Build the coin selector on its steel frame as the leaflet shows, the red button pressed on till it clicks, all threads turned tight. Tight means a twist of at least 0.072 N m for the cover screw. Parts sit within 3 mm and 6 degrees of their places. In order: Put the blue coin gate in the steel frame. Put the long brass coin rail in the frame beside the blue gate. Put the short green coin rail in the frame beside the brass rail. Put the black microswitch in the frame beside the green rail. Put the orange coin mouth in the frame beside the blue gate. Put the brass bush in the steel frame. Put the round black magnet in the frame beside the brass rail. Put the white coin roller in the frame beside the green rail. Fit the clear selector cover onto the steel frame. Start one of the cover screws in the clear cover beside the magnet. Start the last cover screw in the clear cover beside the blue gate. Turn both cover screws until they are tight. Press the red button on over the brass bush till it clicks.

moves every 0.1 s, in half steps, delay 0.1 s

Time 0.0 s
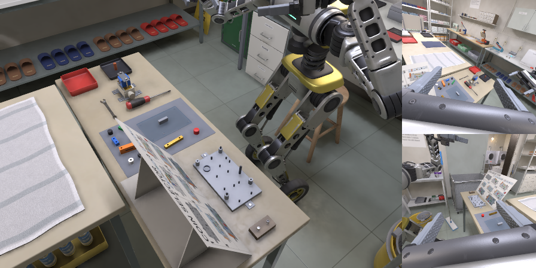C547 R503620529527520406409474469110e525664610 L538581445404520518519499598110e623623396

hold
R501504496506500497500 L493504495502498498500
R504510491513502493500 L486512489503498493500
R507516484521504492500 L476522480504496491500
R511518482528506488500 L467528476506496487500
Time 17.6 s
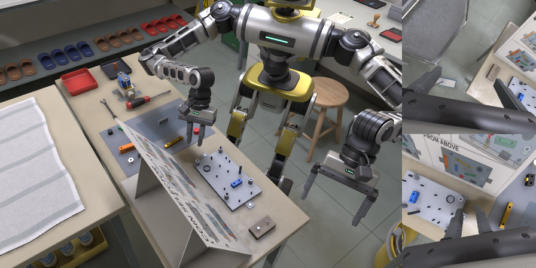C547 R494683414488593466406500534026e458651485 L575659339473588461418500557110e649637393

R453508542496536503500
R453508542498536502500
R453512542498536502500
R455516541496536503500
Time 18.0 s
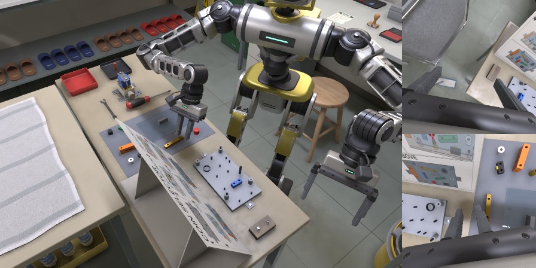C547 R484684423477592469419500558026e454651495 L575659339473588461418500557110e649637393

R462524536498534502500
R469528528498530502500
R483530516498518500500
R495526505500506500500
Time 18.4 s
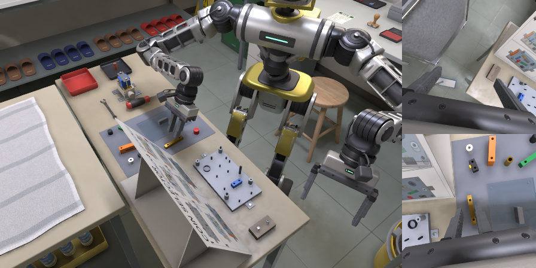C547 R476690430469591473435500576026e453653504 L575659339473588461418500557110e649637393

R500516500
hold
R500500500
hold
R500500500
R500510500500502500500
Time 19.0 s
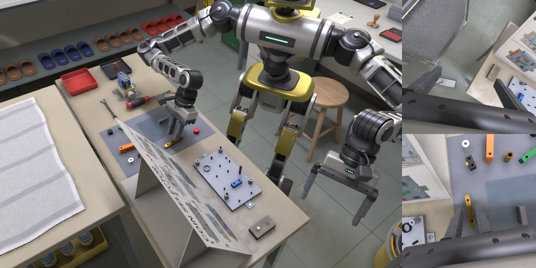C547 R476692430469591474435500576026e453654504 L575659339473588461418500557110e649637393

R500520500
R500526500
R500528502
R502524502
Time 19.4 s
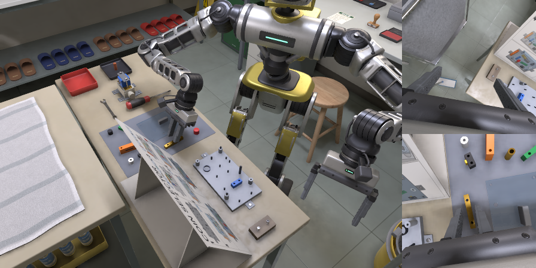C547 R476696430468591474436500577026e454655504 L575659339473588461418500557110e649637393

R500516500
R500510498
R500506500
hold
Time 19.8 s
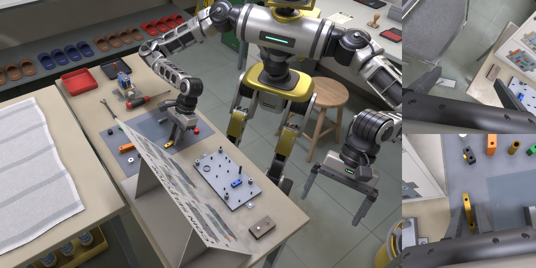C547 R476700430468591474436500577026e454656505 L575659339473588461418500557110e649637393

hold
R500500500500500500474
hold
hold
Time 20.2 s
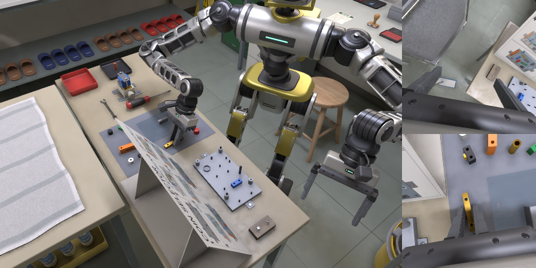C547 R476700430469591474436500577011e455656505 L575659339473588461418500557110e649637393

hold
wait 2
R500482500
R500464500500498500500
R505452493500488500500
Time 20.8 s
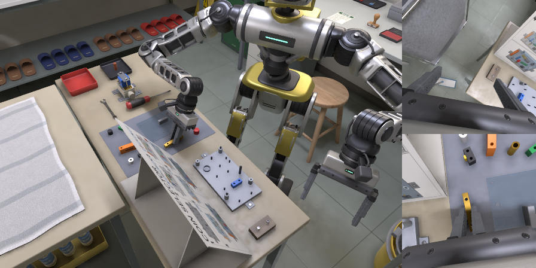C547 R476696430469591474436500577011e454655504 L575659339473588461418500557110e649637393

R513450485500478500500
R523456471500470500500
R533464459498466500500
R540472452498462500500
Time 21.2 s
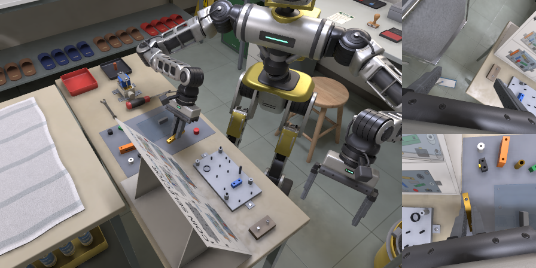C547 R481687424475591468421500562011e454652499 L575659339473588461418500557110e649637393

R542480451500462500500
R544484451500462500500
R544488451500462500500
R544490451500462500500
